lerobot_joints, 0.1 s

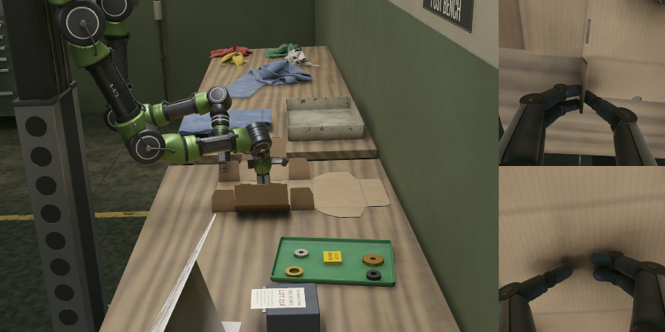R joints -22 15 75 37 -72 105, 535 32 0, 8 1 -100, -1 -100 -1, 23, tips 0 -20 125, 12 19 129, -12 21 127. L joints 1 -11 114 41 -99 96, 394 155 55, 3 0 -100, -1 -100 0, 0, tips 0 7 144, 12 -8 138, -12 -8 138. Torso joints 651. Base. Camera 572 -1882 819, -4 94 -35, 100 3 -5
{"right_j1.pos": -22.3, "right_j2.pos": 14.5, "right_j3.pos": 75.3, "right_j4.pos": 37.4, "right_j5.pos": -72.0, "right_j6.pos": 105.0, "right_grip.pos": 18, "right_thumb_x.pos": 0.0, "right_thumb_y.pos": -20.1, "right_thumb_z.pos": 125.4, "right_index_x.pos": 11.5, "right_index_y.pos": 18.8, "right_index_z.pos": 128.7, "right_middle_x.pos": -11.5, "right_middle_y.pos": 21.3, "right_middle_z.pos": 127.1, "left_j1.pos": 1.0, "left_j2.pos": -11.0, "left_j3.pos": 113.9, "left_j4.pos": 40.8, "left_j5.pos": -99.2, "left_j6.pos": 96.0, "left_grip.pos": 0, "left_thumb_x.pos": 0.0, "left_thumb_y.pos": 6.8, "left_thumb_z.pos": 143.8, "left_index_x.pos": 11.5, "left_index_y.pos": -7.6, "left_index_z.pos": 138.3, "left_middle_x.pos": -11.5, "left_middle_y.pos": -7.8, "left_middle_z.pos": 138.3, "t1.pos": 651.3, "forward.pos": 0.0, "left.pos": 0.0, "turn_left.pos": 0.0}

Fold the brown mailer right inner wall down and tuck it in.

{"right_j1.pos": -22.1, "right_j2.pos": 14.3, "right_j3.pos": 73.2, "right_j4.pos": 37.4, "right_j5.pos": -70.7, "right_j6.pos": 103.7, "right_grip.pos": 20, "right_thumb_x.pos": 0.0, "right_thumb_y.pos": -21.7, "right_thumb_z.pos": 128.5, "right_index_x.pos": 11.5, "right_index_y.pos": 20.6, "right_index_z.pos": 129.8, "right_middle_x.pos": -11.5, "right_middle_y.pos": 21.7, "right_middle_z.pos": 130.1, "left_j1.pos": 0.0, "left_j2.pos": -4.8, "left_j3.pos": 110.7, "left_j4.pos": 41.4, "left_j5.pos": -104.0, "left_j6.pos": 101.8, "left_grip.pos": 0, "left_thumb_x.pos": 0.0, "left_thumb_y.pos": -8.8, "left_thumb_z.pos": 136.5, "left_index_x.pos": 11.5, "left_index_y.pos": 4.0, "left_index_z.pos": 132.8, "left_middle_x.pos": -11.5, "left_middle_y.pos": 4.1, "left_middle_z.pos": 132.0, "t1.pos": 650.3, "forward.pos": 0.1, "left.pos": 0.1, "turn_left.pos": 0.0}
